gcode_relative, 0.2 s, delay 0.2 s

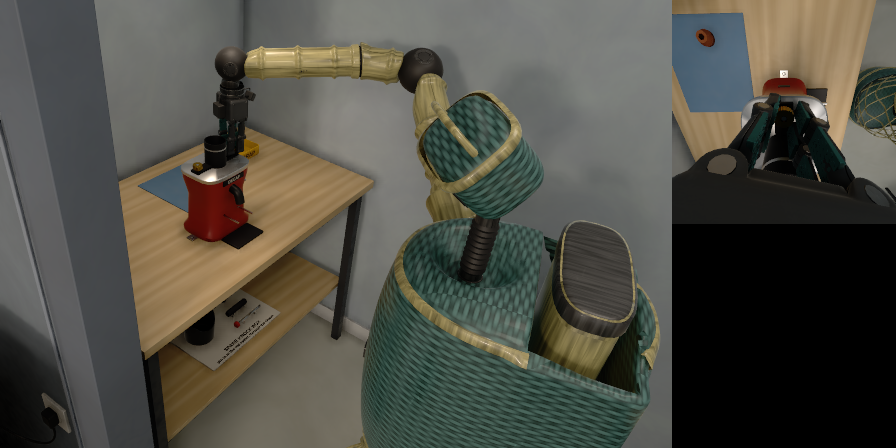R 762 -448 233, 0 0 -100, -86 51 0, 22. Base. Camera 58 810 991, 24 -79 -57, -93 -35 10

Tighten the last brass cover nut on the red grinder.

G91 G1 X0.0 Y0.0 Z0.0 A0.0 B0.0 C-0.9 S33.6
